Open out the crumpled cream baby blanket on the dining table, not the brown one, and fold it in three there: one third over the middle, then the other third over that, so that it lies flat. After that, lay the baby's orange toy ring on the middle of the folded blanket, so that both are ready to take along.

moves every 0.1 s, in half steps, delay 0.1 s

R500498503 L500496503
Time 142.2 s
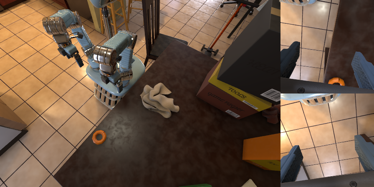C563 R411656384500600500579500439094e398636453 L471656342500600500579500439094e489635411

R500492503 L500492503
R500480503e500482500 L500480503e500482500
R500468503e499468501 L500468503e499468501
R500466503e497464503 L500466503e500464503
R500480503e499480501 L500478503e500480500
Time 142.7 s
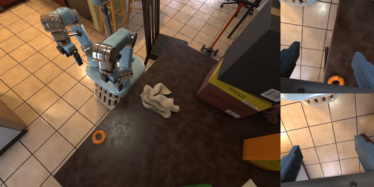C563 R411652384500600500579500439094e398633453 L471652342500600500579500439094e489632411

L499490501
R500496503
hold
hold
hold
R514500497487504490500 L508498503489496500492
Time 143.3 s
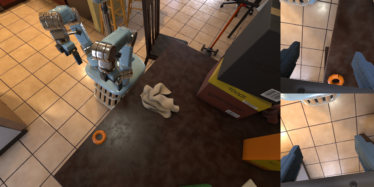C563 R411651384500600500579500439094e398631453 L471651342500600500579500439094e489629411

R531502494479508479500 L523500503477490500470
R555504496489514466500 L541502510483482497500
R576506495510520456500 L558506516494474494472
R591506486524524451500 L571510514497468494500
R593500486530528448500 L576508517492466494497
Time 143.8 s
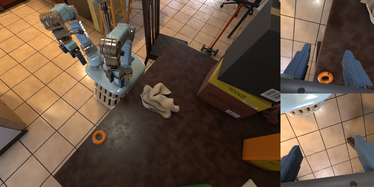C563 R421652383520598494571481433094e395630456 L478652344502600491586493449050e487629419

R593490481527530445500 L579506520487466493500
R589480473521530445500 L581506522484466493500
R584470465516530445500 L582504523483464491500e474508545
R578462456514532443500 L586504524482464493500e473508541
R567456451513532442500 L585502526483466491500e476508535
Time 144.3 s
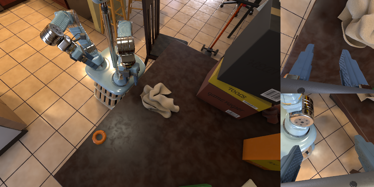C563 R443650376561579503541472413094e396632448 L498655348511598482596485478047e483631430

R560450444513534442500 L589502527483466491500e479508530
R548442438513534442500 L589500530483466491500
R538440434513532442500 L589500533482466493500
R526438432513532445500 L586498533483466494500
R516442436510528451500 L578498530486470494500
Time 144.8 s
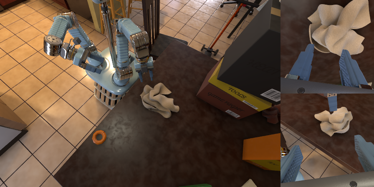C563 R457638362590542489502472404094e395633445 L520656354523593473597479510047e478633438

R510454451507522462500 L559498523489476494500
R504468465504516473500 L540498517492484494500
R501482484503508486500 L520496509497492497500
hold
L500496503
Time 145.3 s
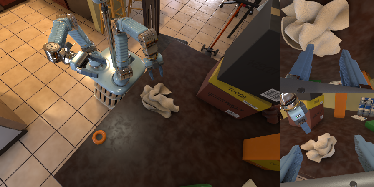C563 R460629350596517476479482404094e394634443 L534656359532590470593477529047e476634440

hold
R500496503
hold
hold
R500494506 L499494504
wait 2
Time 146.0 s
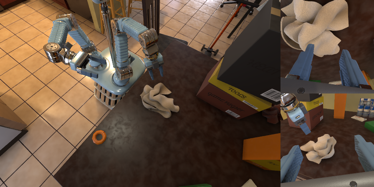C563 R460628350596516476479482404094e394634443 L534656359532590470593477529047e476634440

hold
L508506503499494504500
L520518503500488508500
L537534503501478518500
L548548503501470527500
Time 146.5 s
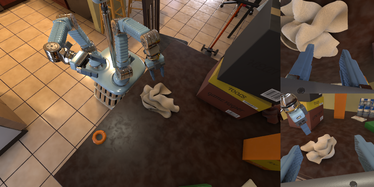C563 R460628351596516476479482404094e394634443 L536659360530591472592481534047e476633439

L557558503501462533500
L561562504501460533500
L561560504503462531500e537488438
R500496503 L557554503503464528500e537492438
L541540502501472521500
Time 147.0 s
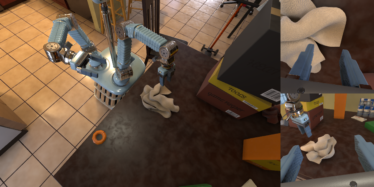C563 R460628351596516476478482404094e394633443 L551674360511597480579504561047e485630426

L527526502500482514500
L514510503499492507500
hold
hold
hold
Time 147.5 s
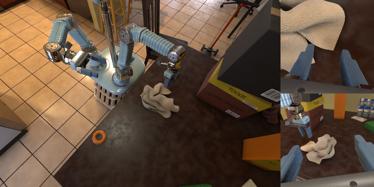C563 R460628351596516476479482404094e394634443 L556679360504598481571511570047e490630419

L501506501
L503520500
L507538499500502500500
L510550499500504500500
L510554499500504500500
L508550500500504500500
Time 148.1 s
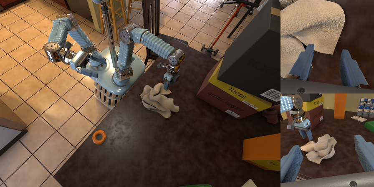C563 R460628351596516476479482404094e394634443 L557686359504598481572511569047e491630418

L504542501
L501532501
L500520503
L499512501
hold
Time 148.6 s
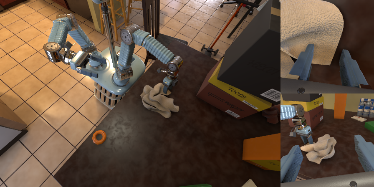C563 R460628351596516476479482404094e394634443 L558697359503598481573511568047e493630418

hold
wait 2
L499502501
L499502501500500500460
L499502501500500500460
L499502501499500501460
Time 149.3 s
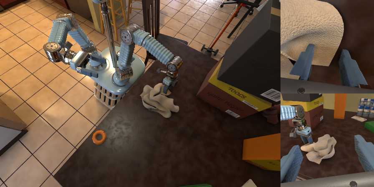C563 R460628351596516476479482404094e394634443 L558697359504598482573510568039e493630418

L497500500499500501490
L499500501500500500491
L499502501500500500480
L500500503
L499502501
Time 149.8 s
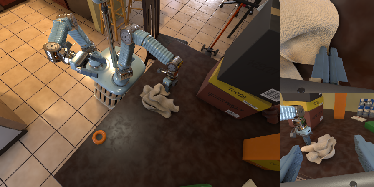C563 R460628351596516476479482404094e394634443 L558697359504598481573510568005e493630418

hold
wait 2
R499496501 L497496503500500497500
R497496503499502499495 L496488501500500494500
R494496503 L494478500499498490500
R494494503499502496496 L496466499496496487500
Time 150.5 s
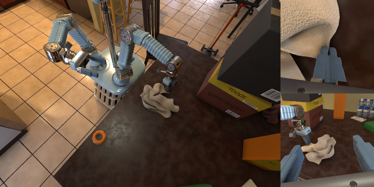C563 R460628351596516475478482404089e394634443 L558696359506598481573508568003e492630418

R492494500497502494500 L493454496490496487500
R489494500497502494497 L492444494487496487500
R486494500497504492500e499498507 L489434491484496487500
R486494500497504492497 L486426489482494487500
R484492499496504490500 L483416486477492489500e465502527
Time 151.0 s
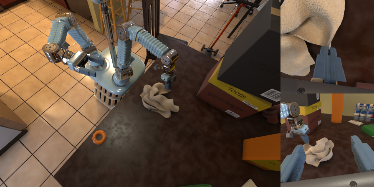C563 R458627350596510472475481405079e392633445 L556684357518595473571507570003e486630425

R482492499496506490497 L480406483475492489500
R479492499496506487500 L475398480472492491500
R477492500496506487500 L473392479467494496500
R476490499494506486500 L469388474463494503500
R476490498494506486500 L465388470460496508500
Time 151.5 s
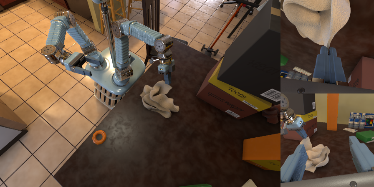C563 R453626349595499468468481407076e390632447 L550659351527584453567519571003e479631431

R477492500496504487500 L461390469462498515500
R477492500494504489500 L458390466460500520500
R477492500496506490500 L458392463460500525500
R480492500496506490500 L456392462459502530500e520500492
R482492501497504489500 L455392460462506532500e524498487
